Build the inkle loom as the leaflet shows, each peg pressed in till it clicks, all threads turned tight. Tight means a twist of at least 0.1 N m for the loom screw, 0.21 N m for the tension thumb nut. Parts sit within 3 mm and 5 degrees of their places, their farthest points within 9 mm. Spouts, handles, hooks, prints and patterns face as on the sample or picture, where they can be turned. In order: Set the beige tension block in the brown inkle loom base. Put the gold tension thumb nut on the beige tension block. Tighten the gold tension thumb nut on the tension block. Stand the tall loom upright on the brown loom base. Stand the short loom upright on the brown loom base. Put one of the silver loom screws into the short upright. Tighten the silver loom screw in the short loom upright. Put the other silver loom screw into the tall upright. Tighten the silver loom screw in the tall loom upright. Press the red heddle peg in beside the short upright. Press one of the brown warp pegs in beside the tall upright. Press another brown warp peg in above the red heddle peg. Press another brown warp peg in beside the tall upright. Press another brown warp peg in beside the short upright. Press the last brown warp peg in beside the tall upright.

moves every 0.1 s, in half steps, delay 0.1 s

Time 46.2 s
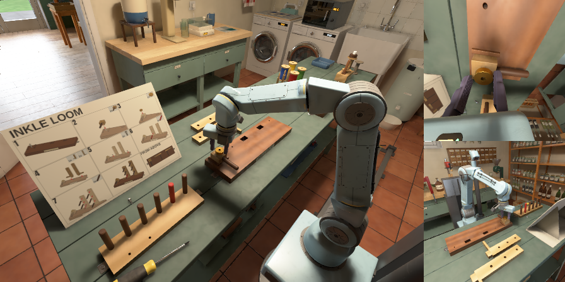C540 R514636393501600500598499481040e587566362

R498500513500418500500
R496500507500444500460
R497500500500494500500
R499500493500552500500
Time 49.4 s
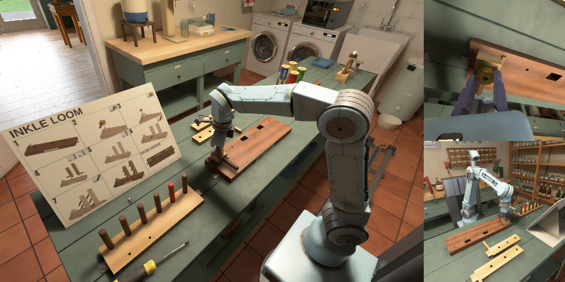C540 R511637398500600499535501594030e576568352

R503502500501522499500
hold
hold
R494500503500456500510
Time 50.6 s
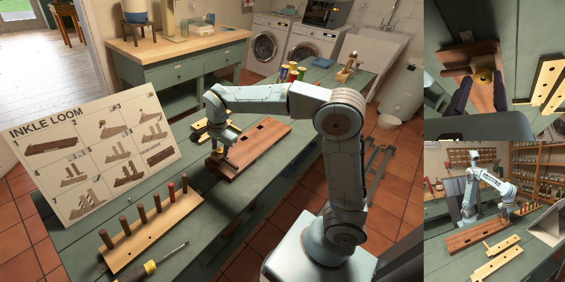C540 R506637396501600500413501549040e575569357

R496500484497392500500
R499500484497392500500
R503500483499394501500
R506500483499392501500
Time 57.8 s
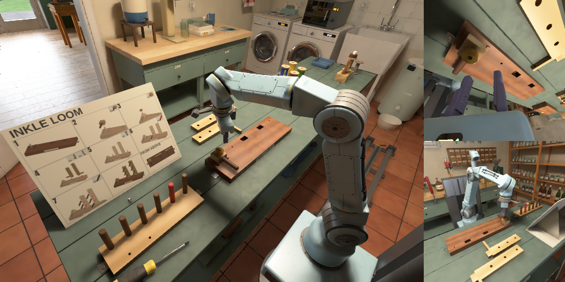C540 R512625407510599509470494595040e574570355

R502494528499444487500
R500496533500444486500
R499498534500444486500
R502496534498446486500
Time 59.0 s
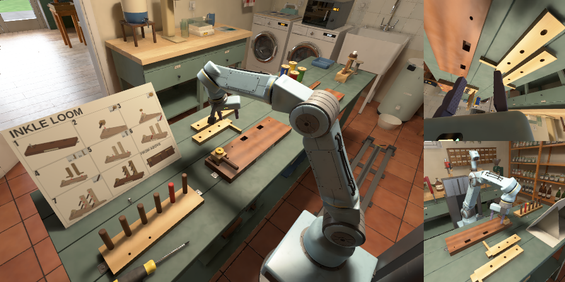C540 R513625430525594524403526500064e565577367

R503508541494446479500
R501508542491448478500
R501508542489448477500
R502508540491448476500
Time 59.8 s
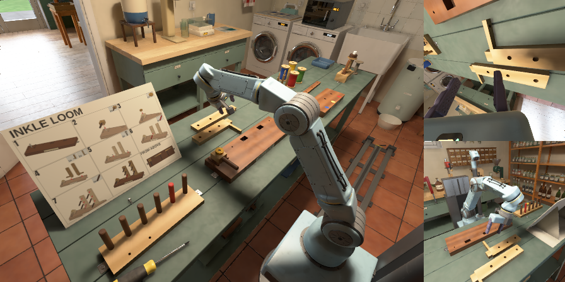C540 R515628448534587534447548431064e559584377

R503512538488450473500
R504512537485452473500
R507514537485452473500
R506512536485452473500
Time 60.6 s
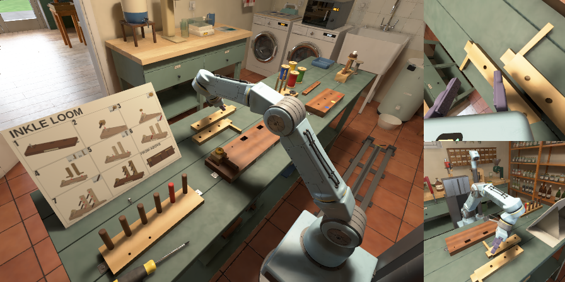C540 R517634464543579544528535410064e555592386

R509514530481456468500
R512516530480456467500
R510518529481458468500
R513524529485464473500
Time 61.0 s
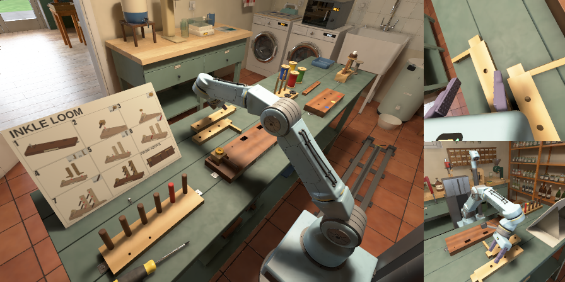C540 R519638470547575548561512422064e554595389

R518526527488472478500
R516522520493486487500
R512518513
R507514510500498500500
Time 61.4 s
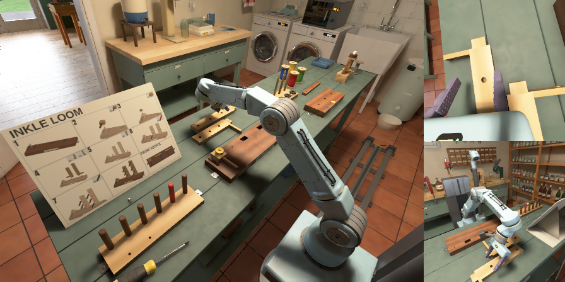C540 R522643475549572550571500430064e555596392

R505508506
R503504503
R501502501
R501502501
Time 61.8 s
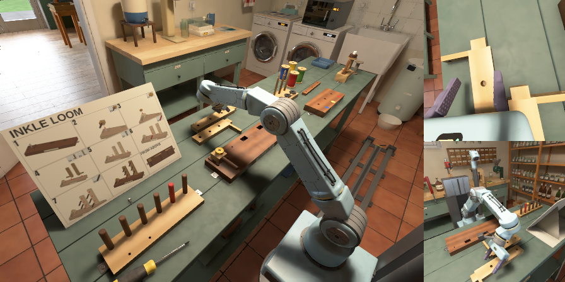C540 R523644476548572550572500431064e555596392

hold
hold
hold
R507512507500502500500
R515524516
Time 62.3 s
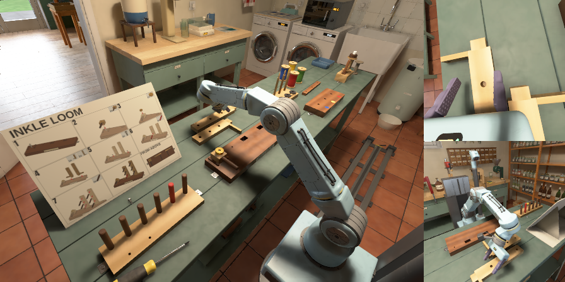C540 R524645477548572550572501430064e555596393

R521532522
R518528519
R514524517
R508516514
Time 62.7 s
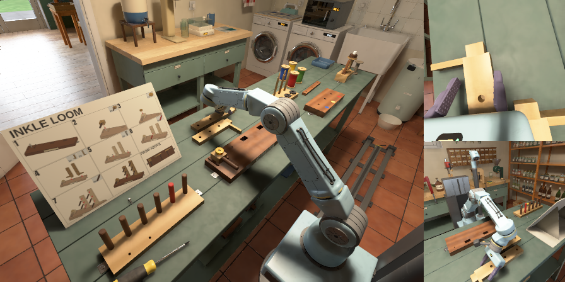C540 R528651481548572549571500430064e556598396

hold
hold
R500500500500500500460
R500500500500500500460
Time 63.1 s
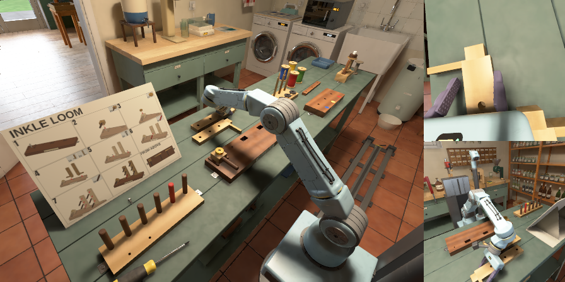C540 R528652482548572550571500430063e556598397

R500500500500500500460
R500500500500500500460
R500500500500500500490
R500500500500500500490
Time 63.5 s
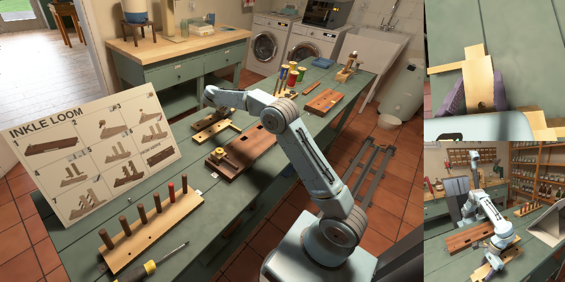C540 R528652482548572550571500430049e556598397

R500500500500500500490
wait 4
R500486500
R500470500500502503500
R503454494505506514500
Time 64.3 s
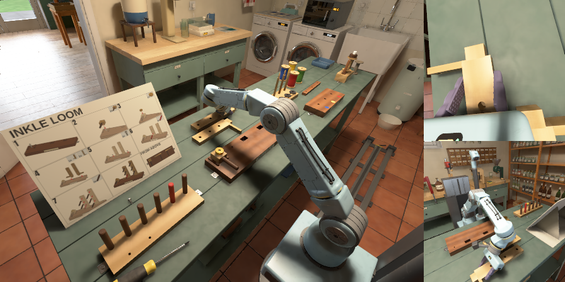C540 R528649482548572549571501430049e557598396

R507448488510512529500
R512450481513518540500
R515460478511522547500
R519464471511524550500
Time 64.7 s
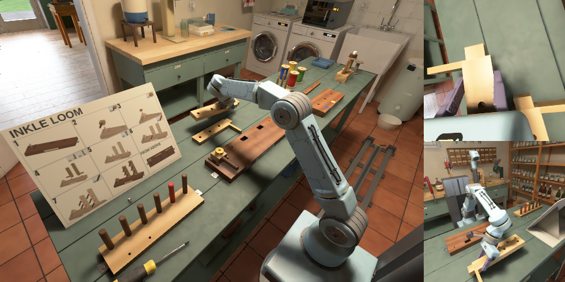C540 R530639478534579551558525422049e566587391

R524466467511526550500
R525466463510526548500
R527468461507526548500
R530470458505526550500
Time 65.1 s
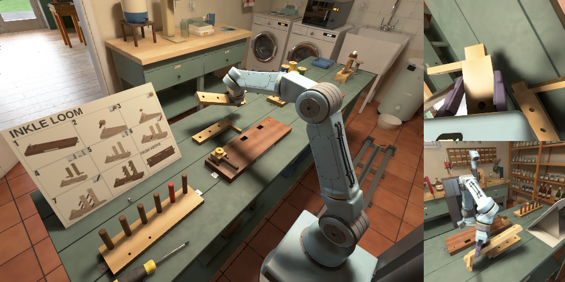C540 R535632471514584552529547417049e580575382

R533472456504528551500
R533474456500528550500
R534476454498528551500
R534478454497526549500
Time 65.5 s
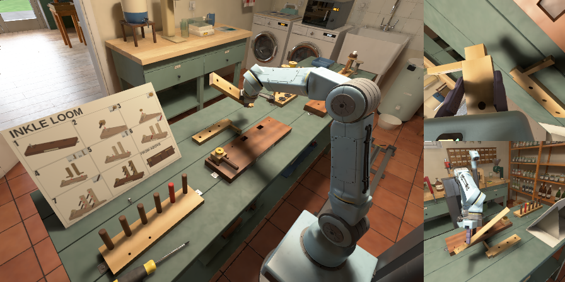C540 R543626461493585553492552415049e593567369

R531480454496526548500
R528484457493526548500
R528490460491526549500
R527494464489526549500
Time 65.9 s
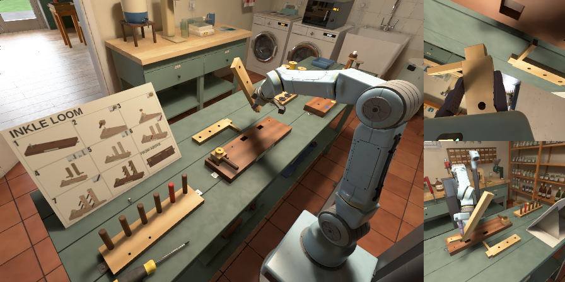C540 R549623452473581552458539418049e604563356

R521498467489524549500
R516504471487522545500
R513506476487520542500
R509514483488516536500
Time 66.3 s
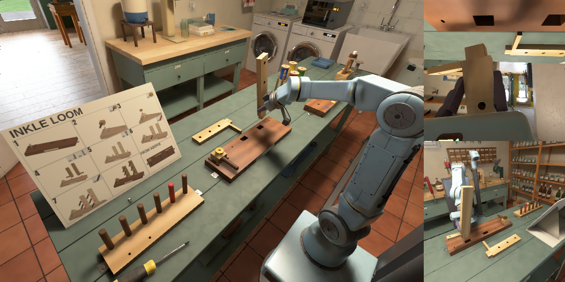C540 R553624445455573551436513425049e609561348

R507524488489512529500
R504528493492508518500
R500522497
R500516500
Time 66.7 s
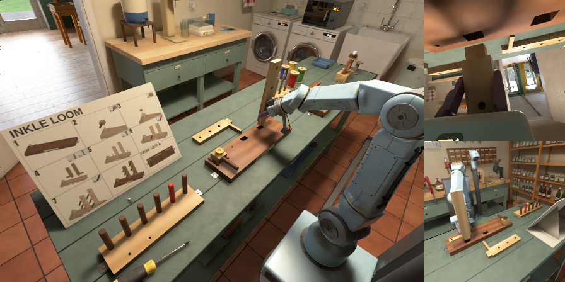C540 R554629444448569550430499428049e609561348

R500512500
hold
R499502499
hold
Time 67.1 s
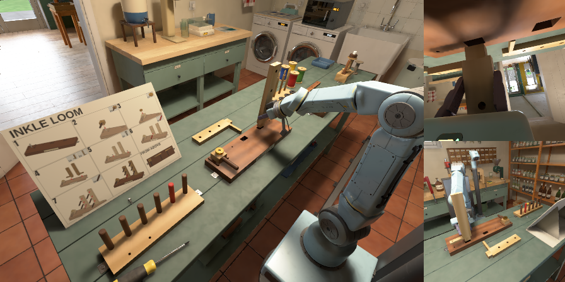C540 R554631444448569550430499428049e609561349

R500500500
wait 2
R501506501501500499500
R501512501501498499500
R501512501
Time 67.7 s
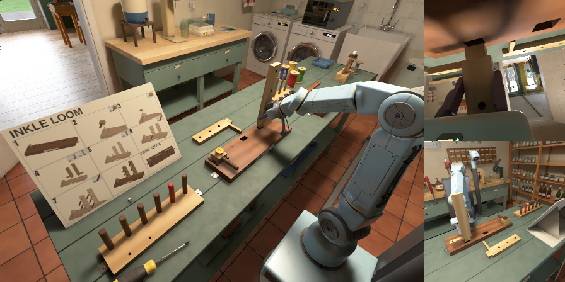C540 R554632444448569550430500428049e608561350

R501510501
R500512500
R500512500
hold
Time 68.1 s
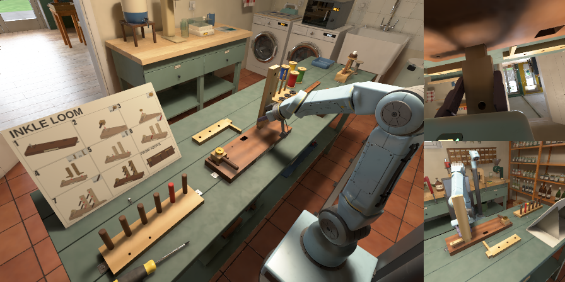C540 R554634444448569550431500428049e608562351

R500506500499500499500
hold
hold
R500512500
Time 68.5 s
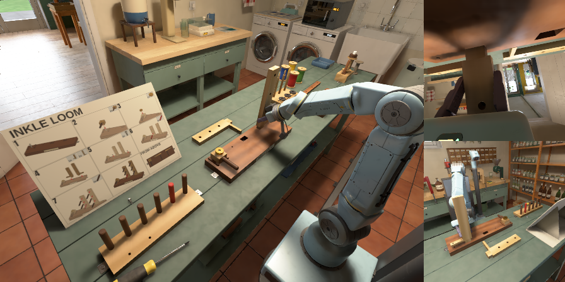C540 R554634444448569551431501428049e608562351

R500518500
R501524501
R501526501
R500524503
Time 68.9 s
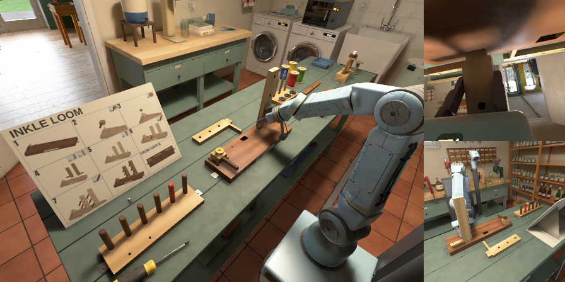C540 R554637444448568551431501428049e607562352

R500522503
R498520504
R497518503
hold
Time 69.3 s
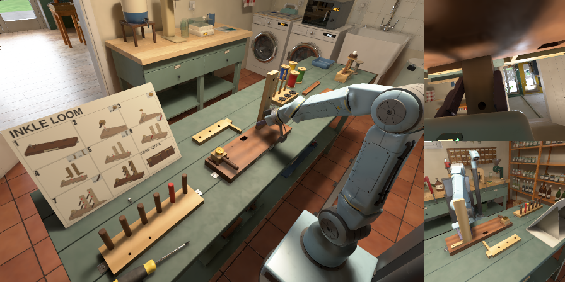C540 R554639444448569551431501428049e607562353

hold
R499508501
R500502500496500498512
R501500499
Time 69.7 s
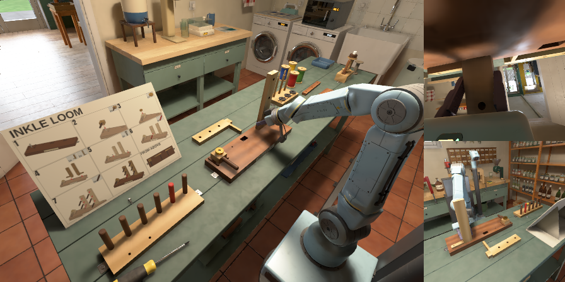C540 R554639444448569551431501428049e607562353

hold
hold
hold
hold
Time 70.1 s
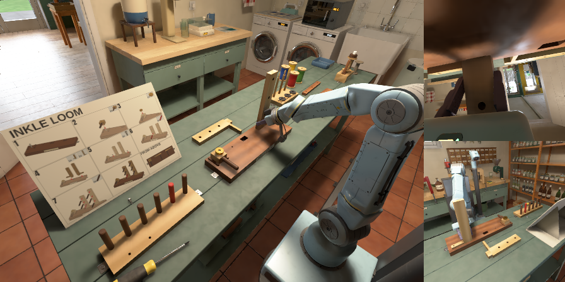C540 R554639444448569550431501428050e607562353

hold
hold
R501496499
R510484488
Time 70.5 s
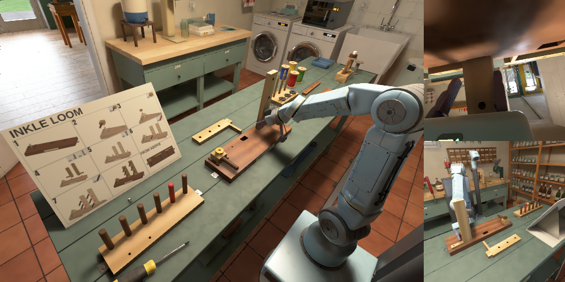C540 R554639444448570550431500428062e607562353

R519470474501500499500
R528466460506494486500
R531472451511486471500
R527482447513480461500e505500432
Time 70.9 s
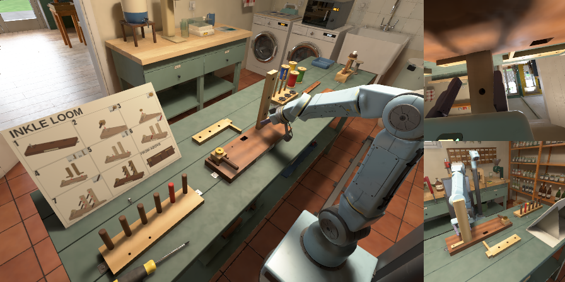C540 R559633438452571551433508426062e612561341

R519490450514478454500
R511496451514476448500
R506496451513474449500
R496500460510474452500
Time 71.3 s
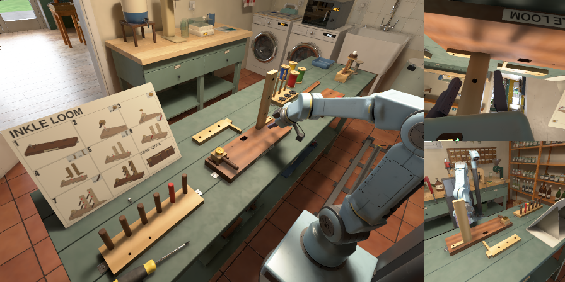C540 R562631426469580552454535419062e610562329

R485500467509474451500
R471504475506474451500
R462506483506472451500
R456506494503476456500
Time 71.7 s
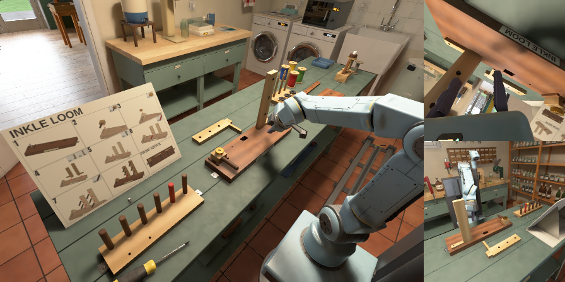C540 R558631420489584552486551415062e607562330

R458504501501480463500
R466504505499486473500
R476502503499490482500
R487502504500494492500
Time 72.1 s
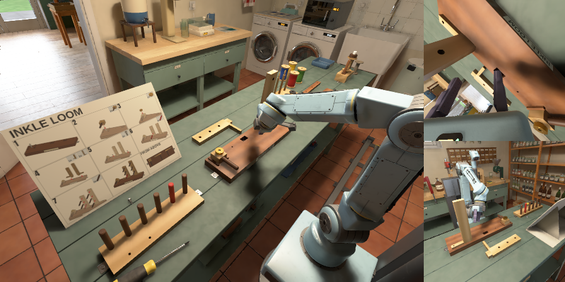C540 R550632420503585552510552415062e605561342

hold
hold
hold
hold
R500502500e500488508
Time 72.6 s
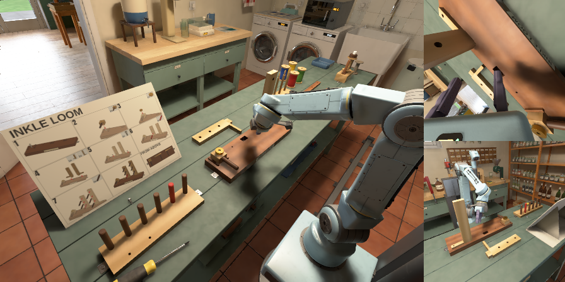C540 R548632420504585553513552415062e605561343

Re500478514
Re498470518
Re498468521
Re498464524
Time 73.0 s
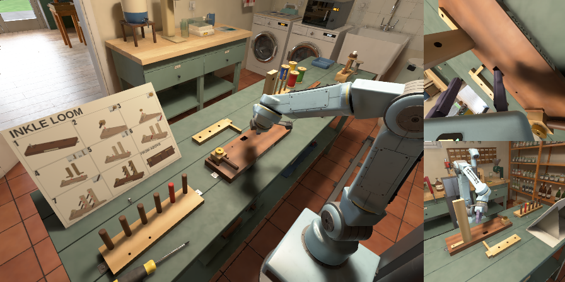C540 R548632420504585553513552415062e605555346

Re496464525
Re498464527
R501500499e498468527
Re496474523
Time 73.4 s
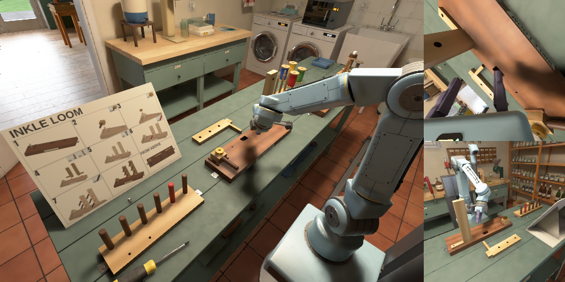C540 R549632420504585553513552415062e604548352

R500498500e497480517
Re497488511
R500500500501500499500
hold
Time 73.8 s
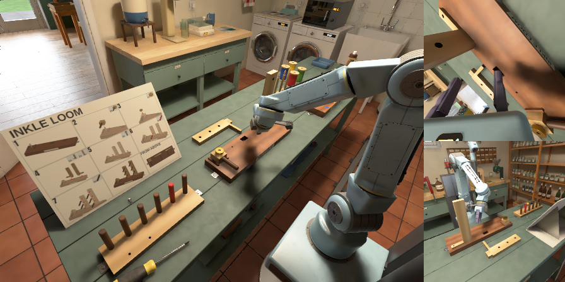C540 R549632420504585553513552416062e604545355

hold
hold
R487500504499496493500
R474502508498492486500
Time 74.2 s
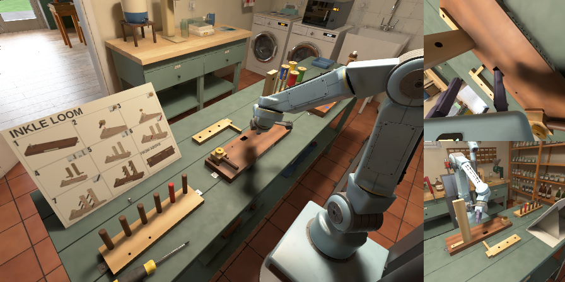C540 R548632420505585553515552416062e603545357

R461504514497486476500
R451504518497482470500
R433508530494478462500
R419512540494476456500
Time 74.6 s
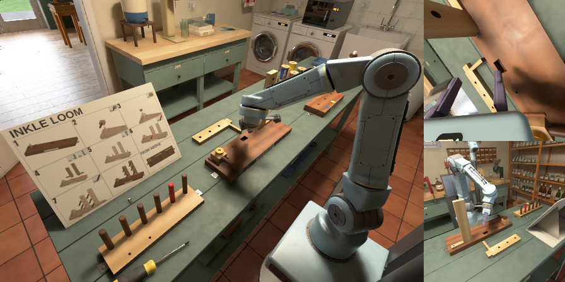C540 R537633424517584552536543417062e595551374

R415516547492474453500
R421516550490474452503
R430518552489476453500
R442520549487478454500
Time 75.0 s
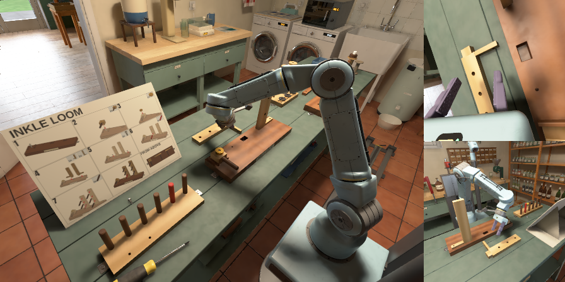C540 R520637435537578550563519425065e573565389

R462520541488482464500
R478522535491488476500
R495520527496494487500
R507516516
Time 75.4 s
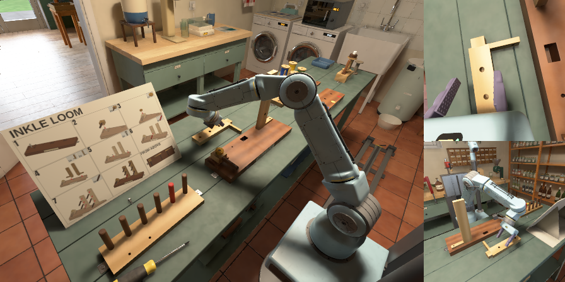C540 R514642443548573549571500430065e562574393

R508510509
R504506504
R503504503
hold
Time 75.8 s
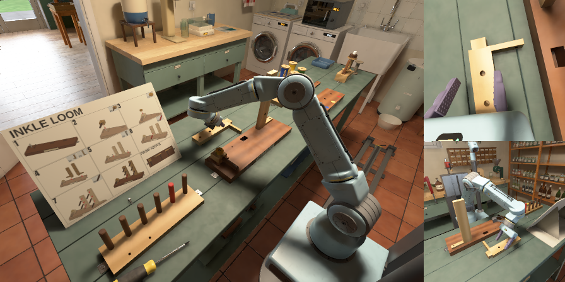C540 R516644444547573549572501430065e562574394

hold
R500500500
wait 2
R507514507500498500500
R517526515e511508520
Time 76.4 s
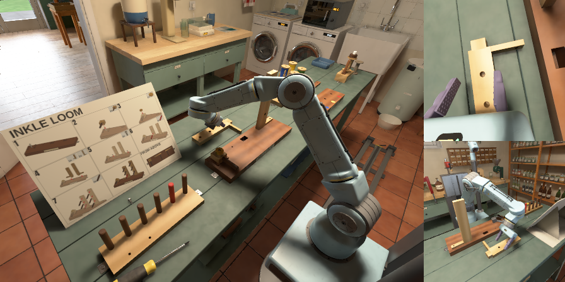C540 R516645445547573550572501431065e562575395

R521530519
R519528520
R512524516
R505516514
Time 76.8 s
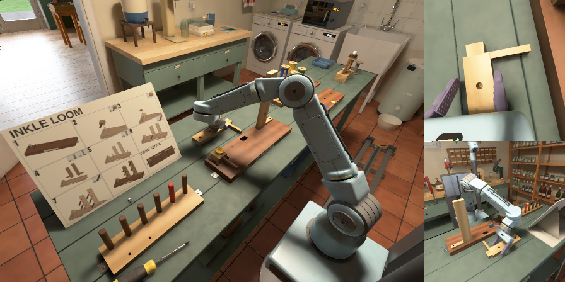C540 R520651449547573550572501431065e564577399

R503506509
R500502503
R500500500
R499500499500500500460
R500500500500500500460
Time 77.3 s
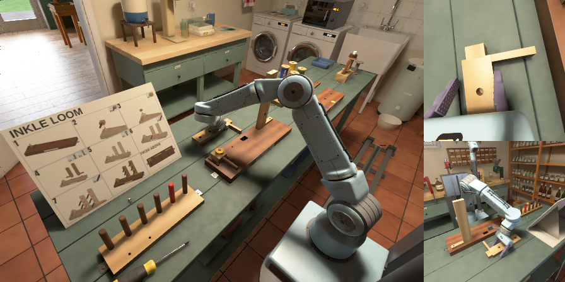C540 R520652450547573550572501431065e564577400

R500500500500500500460
R500500500500500500460
R500500500500500500490
R500500500500500500490
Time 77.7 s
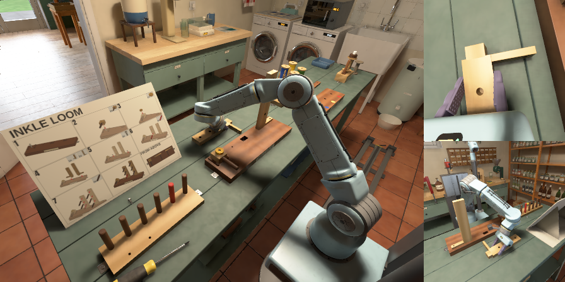C540 R520652450547573550572501431050e564577400

R500500500500500500490
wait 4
Re504502507
Re508508517
Re513512523
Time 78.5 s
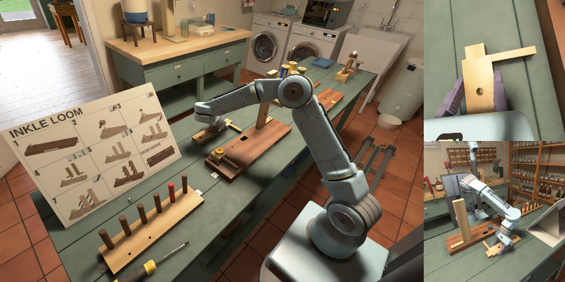C540 R520652450547573550572501431049e565578401

Re513514526
Re513514526
R500496500e512514522
R500484500e511504509
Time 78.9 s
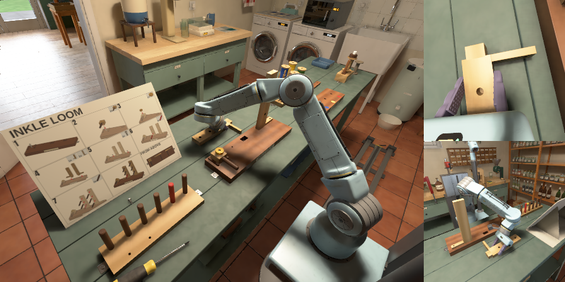C540 R520652450547573550572501431049e568581406

R499470499501500501500e509488495
R500456494505506514500e522474491
R503450492510514529500
R505450490513520540500
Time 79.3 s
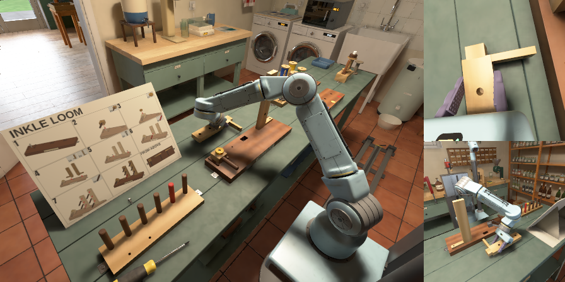C540 R520645449544575550570507429049e573576405

R503454486513522546500
R503458483513524549500
R505460482511526550500e562472496
R505464482507526548500e561478498
